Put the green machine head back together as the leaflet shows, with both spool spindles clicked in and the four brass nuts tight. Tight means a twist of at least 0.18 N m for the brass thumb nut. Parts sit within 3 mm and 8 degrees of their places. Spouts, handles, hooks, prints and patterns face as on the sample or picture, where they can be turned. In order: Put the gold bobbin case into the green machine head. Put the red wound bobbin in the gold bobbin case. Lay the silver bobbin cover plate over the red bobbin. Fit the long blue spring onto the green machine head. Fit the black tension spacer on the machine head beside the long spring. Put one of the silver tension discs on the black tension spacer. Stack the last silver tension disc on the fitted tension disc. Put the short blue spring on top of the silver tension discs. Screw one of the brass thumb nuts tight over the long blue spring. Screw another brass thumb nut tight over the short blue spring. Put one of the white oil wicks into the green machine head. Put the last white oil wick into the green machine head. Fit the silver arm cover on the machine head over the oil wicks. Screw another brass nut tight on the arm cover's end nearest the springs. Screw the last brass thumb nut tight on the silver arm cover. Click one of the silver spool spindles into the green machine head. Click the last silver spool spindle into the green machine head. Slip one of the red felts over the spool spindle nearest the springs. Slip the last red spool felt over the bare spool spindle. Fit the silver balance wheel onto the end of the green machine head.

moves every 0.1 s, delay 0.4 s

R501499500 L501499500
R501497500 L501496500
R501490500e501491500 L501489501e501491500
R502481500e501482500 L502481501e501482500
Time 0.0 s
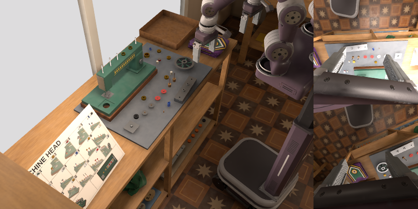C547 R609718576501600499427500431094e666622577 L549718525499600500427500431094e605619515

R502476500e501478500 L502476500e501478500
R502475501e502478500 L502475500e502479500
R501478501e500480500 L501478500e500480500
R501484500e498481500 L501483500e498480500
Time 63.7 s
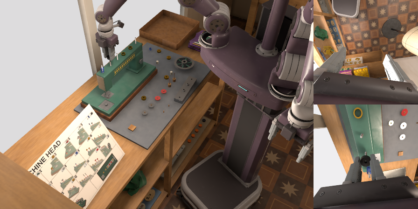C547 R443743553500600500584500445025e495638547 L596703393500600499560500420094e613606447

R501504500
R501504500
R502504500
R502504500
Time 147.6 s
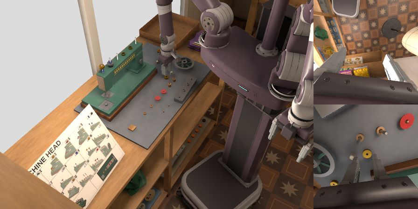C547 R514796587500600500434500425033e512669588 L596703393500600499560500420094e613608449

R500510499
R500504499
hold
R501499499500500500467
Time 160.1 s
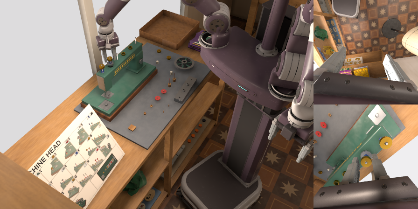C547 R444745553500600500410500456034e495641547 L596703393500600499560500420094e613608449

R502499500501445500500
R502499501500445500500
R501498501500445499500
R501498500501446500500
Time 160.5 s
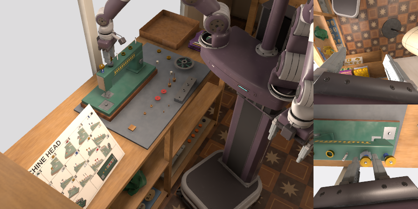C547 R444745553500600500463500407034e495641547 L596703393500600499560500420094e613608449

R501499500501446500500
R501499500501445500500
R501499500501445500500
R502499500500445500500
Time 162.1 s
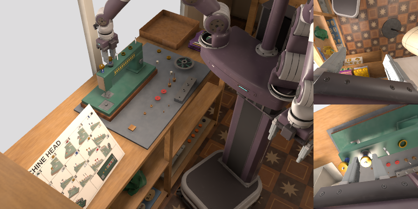C547 R444746553500600500566500575034e495641547 L596703393500600499560500420094e613608449

R501499500500524500500
R501499500500544501500
R501499500500553501500
R502499500499554500500
R502498501499555501500
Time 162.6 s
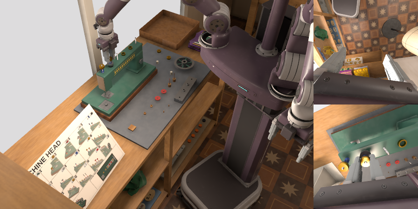C547 R444745553500600500568500574023e495641547 L596703393500600499560500420094e613608449

R502498501500555501500
R502498500500555500500
R502498500499555501500
R502498500499555501500
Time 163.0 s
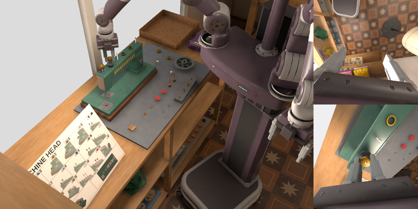C547 R444746553500600500600500509024e495641547 L596703393500600499560500420094e613608449

R502498500500555500500
R502498500500555500500
R502498500499554501500
R502498500499555501500
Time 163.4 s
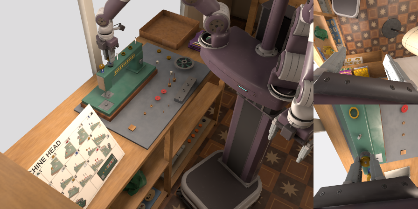C547 R443746553500600500573500432024e495641547 L596703393500600499560500420094e613608449

R502498500499555500500
R502498500499555500500
R502498500499555501500
R502498500499555501500
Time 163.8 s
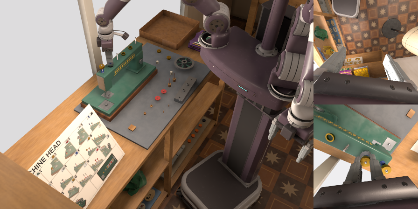C547 R443746553500600500498500400024e495641547 L596703393500600499560500420094e613608449

R502498500499555501500
R502498500499555501500
R502498500500555501500
R502498500500555501500
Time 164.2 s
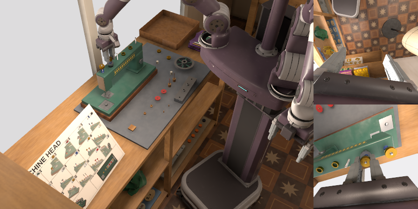C547 R444746553500600500432501427024e495641547 L596703393500600499560500420094e613608449

R502498500500554501500
R502498500500554501500
R501498500500555501500
R501498500500555501500
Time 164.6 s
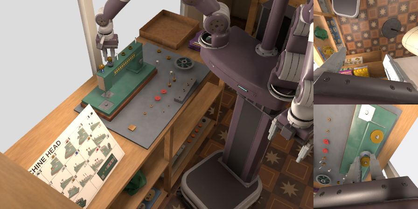C547 R444746553501600500401501513024e495641547 L596703393500600499560500420094e613608449

R501498500500551501500
R501498500500532501500
R501498500500511501500
hold
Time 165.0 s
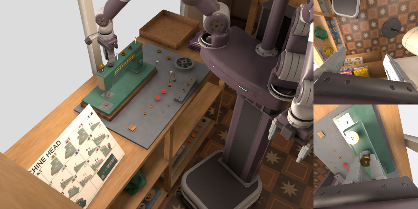C547 R444746553501600500434501575024e495642547 L596703393500600499560500420094e613608449

hold
hold
hold
R501497500
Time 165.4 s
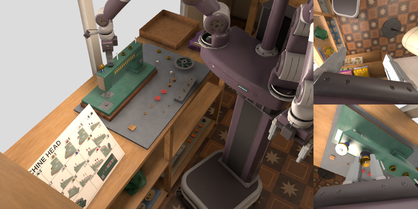C547 R444746553501600500488500599024e495642547 L596703393500600499560500420094e613608449

hold
hold
R501497500500500501510
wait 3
R502500500500487500500
R502499500500465499500
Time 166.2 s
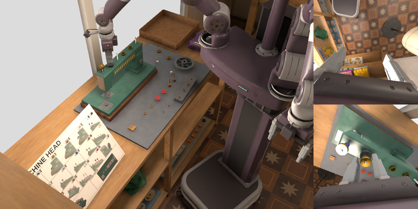C547 R443745553500600500489500599034e495641547 L596703393500600499560500420094e613608449

R501499500501450499500
R501499500501446500500
R501499500500445500500
R502499500500445500500
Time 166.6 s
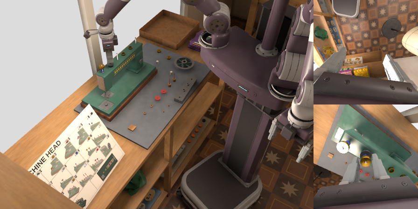C547 R444745553500600500473500596034e495641547 L596703393500600499560500420094e613608449

R502499500500446500500
R501498500500446500500
R501499501501445500500
R501499501501445500500
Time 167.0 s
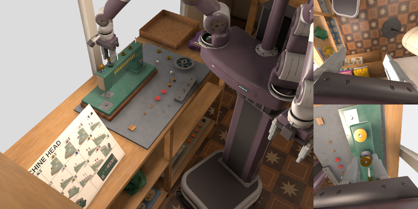C547 R443745553500600500416500555034e495641547 L596703393500600499560500420094e613608449

R502499500501445499500
R502499500500445499500
R501499500500446499500
R501499500501446500500
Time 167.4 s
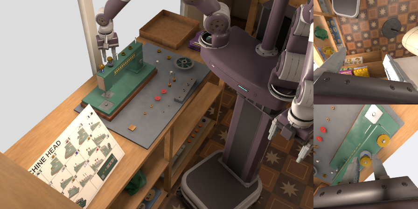C547 R443745553499600500403499475034e495641547 L596703393500600499560500420094e613608449

R501499500501445500500
R502498500500445500500
R502499500500445500500
R501499500501445500500
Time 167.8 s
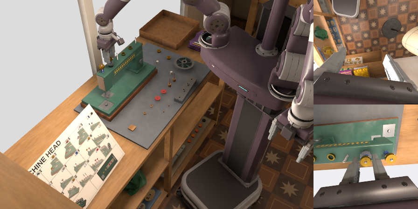C547 R443745553500600500463500407034e495642547 L596703393500600499560500420094e613608449

R501499500501445500500
R501499500501445500500
R502499500501445499500
R502499500500445499500
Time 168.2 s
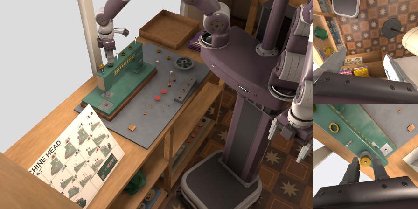C547 R444745553500600500545500411034e495641547 L596703393500600499560500420094e613608449

R501499500500445500500
R501498501501446500500
R501498500501446500500
R501499500500445500500
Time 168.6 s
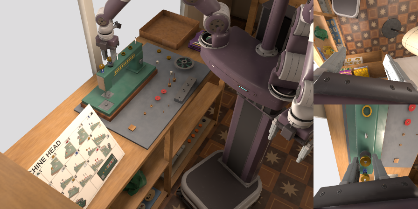C547 R444745553500600500596500474034e495641546 L596703393500600499560500420094e613608449

R502499500500457500500
R502499500500480500500
R501499500
hold
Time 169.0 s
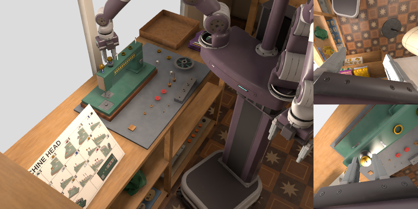C547 R443745553500600500584500554034e495641546 L596703393500600499560500420094e613608449

R501499500500501500477
hold
hold
hold
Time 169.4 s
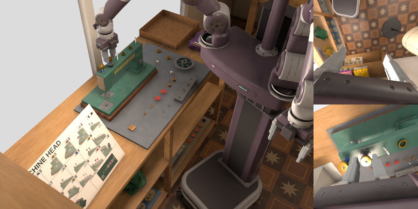C547 R444745553500600500566500575034e495641547 L596703393500600499560500420094e613608449

R501499500500512501495
R501499500500534501500
R501499500499550501500
R501498500499555501500
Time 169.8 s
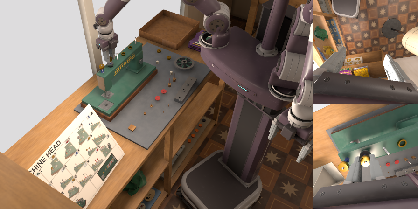C547 R444745553500600500566500575023e495642547 L596703393500600499560500420094e613608449

R501498500500555501500
R501498500500554501500
R501498500499555501500
R501498500499555501500
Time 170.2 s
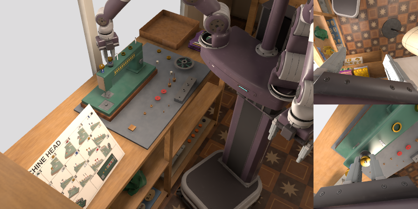C547 R444745553500600500596500529024e495641547 L596703393500600499560500420094e613608449

R501498500500555501500
R502498500500555501500
R502498500499555501500
R502498500499554501500
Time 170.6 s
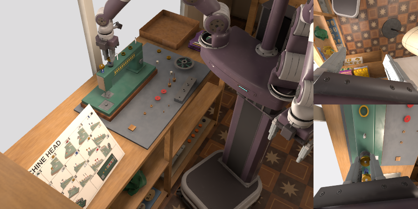C547 R444745553500600500586500448024e495642547 L596703393500600499560500420094e613608449

R502498500499555500500
R502498500499555500500
R502498500499555501500
R502498500499555501500
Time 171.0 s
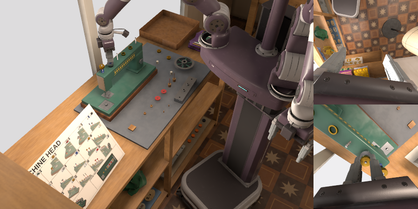C547 R443745553500600500519500402024e495641547 L596703393500600499560500420094e613608449

R502498500499555501500
R502498500499555501500
R501498500499555501500
R501498500499555501500
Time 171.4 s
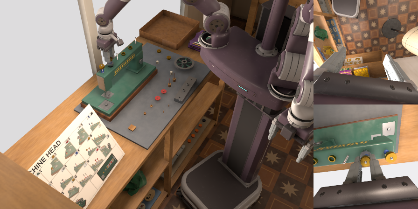C547 R443745553500600500440500420024e495642547 L596703393500600499560500420094e613608449

R501498500499555501500
R501498500500555501500
R501498500500554501500e498496500 Le500501500
R501498500500555501500
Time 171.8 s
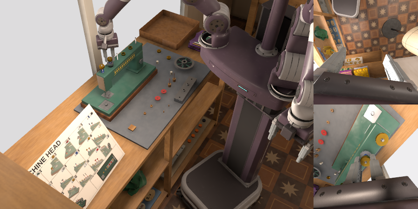C547 R444745553500600500402500481024e495642547 L596703393500600499560500420094e613608449

R501498500500555501500
R501498500500555501500
R501498500500542501500
R501498500500520501500
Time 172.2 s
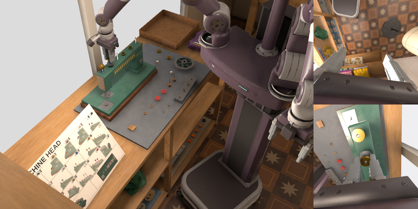C547 R444745553500600500420500560024e495641547 L596703393500600500560500420094e613608449

hold
hold
R501498500500500501510
hold
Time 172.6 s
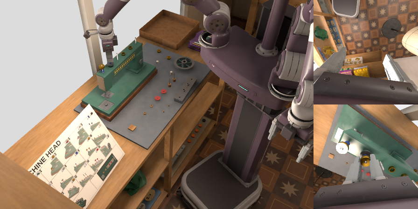C547 R444745553501600500487500599024e495641547 L596703393500600499560500420094e613608449

hold
hold
R502499500500496500500
R502499500500477500500
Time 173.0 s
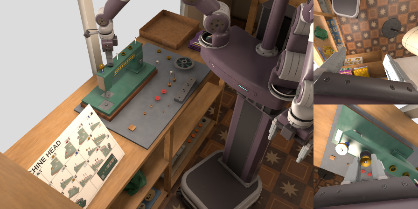C547 R444745553500600500488500599029e495641547 L596703393500600499560500420094e613608449

R501499500500456500500
R501499500501447500500
R501499500501446500500
R502499500500445499500
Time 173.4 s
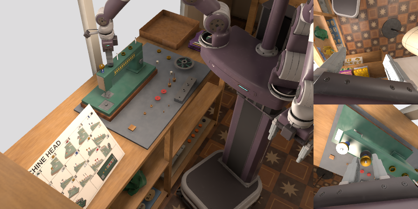C547 R444745553500600500481500598034e495641547 L596703393500600499560500420094e613608449

R502499500500445499500
R501498500501445500500
R501498500501445500500
R502499500500445500500
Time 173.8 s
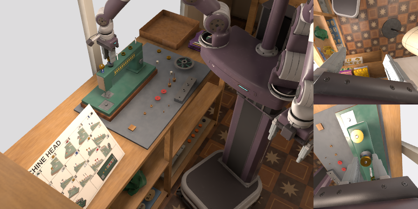C547 R443745553500600500417500555034e495641547 L596703393500600499560500420094e613608449

R502499500500446500500
R501499501501446499500
R501499501501445499500
R501499500500445500500
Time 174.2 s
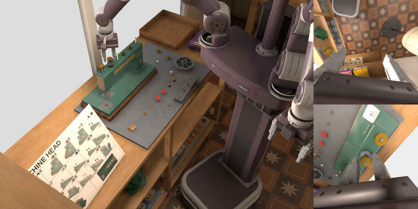C547 R443745553500600500403500475034e495641546 L596703393500600499560500420094e613608449

R502499500500445500500
R502499500501445500500
R502499500501445500500
R501499500501446499500
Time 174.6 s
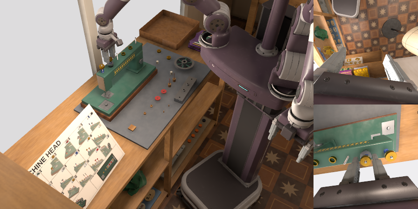C547 R443745553500600500445500417034e495641547 L596703393500600499560500420094e613608449

R501498500501445499500
R501499500500445500500
R501499500500446500500
R502499500501445500500
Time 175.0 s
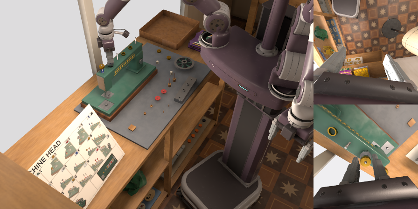C547 R444745553500600500535500406034e495641547 L596703393500600499560500420094e613608449

R502499500501445500500
R501499500500446500500
R501498500500445500500
R501498501501445500500
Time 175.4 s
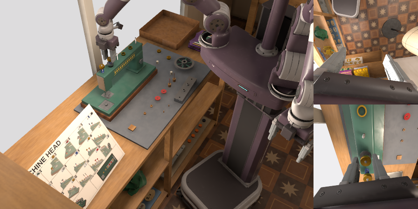C547 R443745553500600500593500463034e495641547 L596703393500600499560500420094e613608449

R502499501501449500500
R502499500500469500500
R501499500500489500500
hold
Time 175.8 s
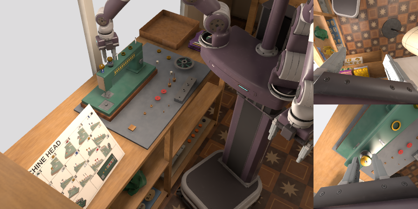C547 R444745553500600500589500545034e495641547 L596703393500600499560500420094e613608449

R501499500500500500477
hold
hold
hold
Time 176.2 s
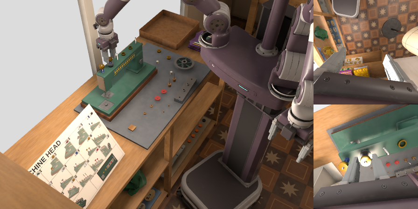C547 R444745553500600500566500575034e495641547 L596703393500600499560500420094e613608449

R501499500500504500495
R501499500500524501500
R501499500500544501500
R501499500499553500500
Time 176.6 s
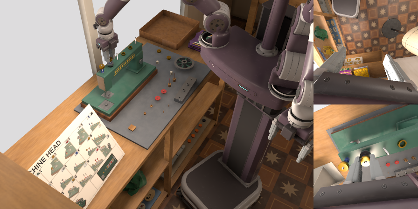C547 R444745553500600500566500575023e495641547 L596703393500600499560500420094e613608449

R501499500499555501500
R501499500499555501500
R501498500499555501500
R501498500499555501500
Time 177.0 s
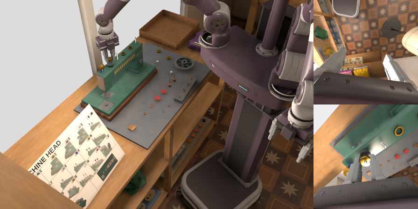C547 R444745553500600500592500539024e495641547 L596703393500600499560500420094e613608449

R501498500500555500500
R501498500500554500500
R501498500499554501500
R501498500499555501500
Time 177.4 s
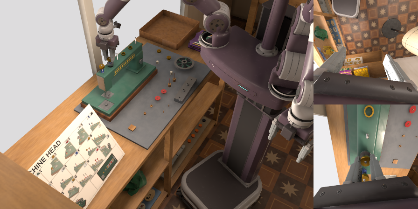C547 R444745553500600500594500467024e495641547 L596703393500600499560500420094e613608449

R501498500499555501500
R501498500499555501500
R501498500499555501500
R501498500499555501500
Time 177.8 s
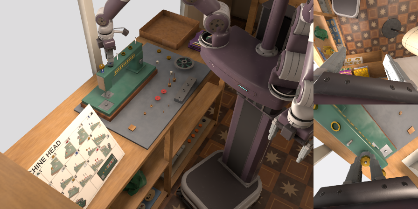C547 R444745553500600500529500404024e495641547 L596703393500600499560500420094e613608449

R501498500499554501500
R501498500499555501500
R501498500499555501500
R501498500500555501500
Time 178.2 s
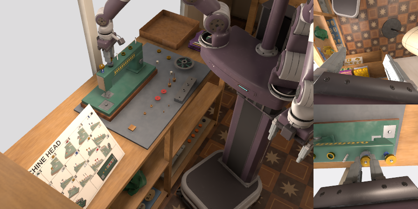C547 R444745553500600500448500414024e495641547 L596703393500600499560500420094e613608449

R501498500500555501500
R501498500500555501500
R501498500500554502500
R501498500500555502500
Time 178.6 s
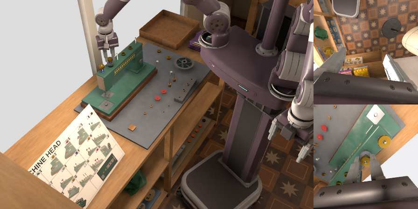C547 R444745553501600500404501471024e495641547 L596703393500600499560500420094e613608449

R501498500500555501500
R501498500500555501500
R501498500500551501500
R501498500500532501500
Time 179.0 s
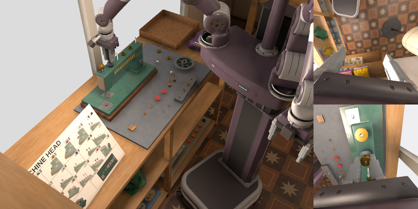C547 R444745553500600500420500560024e495641547 L596703393500600499560500420094e613608449

hold
hold
hold
R501498500500500501510
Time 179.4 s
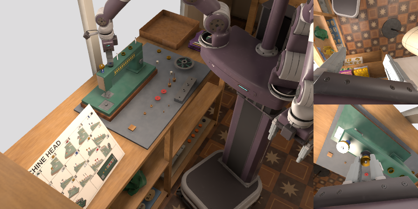C547 R444745553501600500484500599024e495641547 L596703393500600499560500420094e613608449

hold
hold
hold
R502499500500487500500
R502499500500465499500
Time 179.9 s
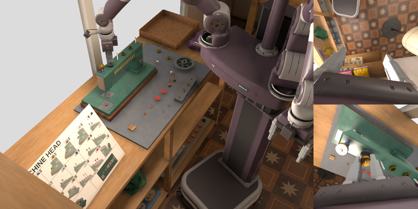C547 R443745553500600500488500599029e495641547 L596703393500600499560500420094e613608449

R502499500500451499500
R501499500500446500500
R501499500500445500500
R502499500501445500500
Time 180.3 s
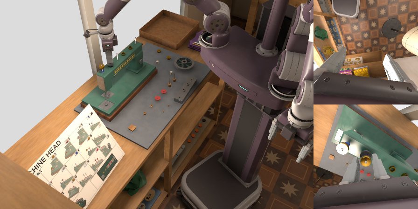C547 R443745553500600500481500598034e495641547 L596703393500600499560500420094e613608449

R502499500501445500500
R501499500500446500500
R501499500500445500500
R502499501501445500500
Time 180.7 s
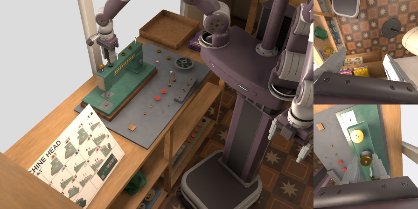C547 R443745553500600500423500564034e495641547 L596703393500600499560500420094e613608449

R502499501501445499500
R501498500500445499500
R501498500500445500500
R501499500501446500500
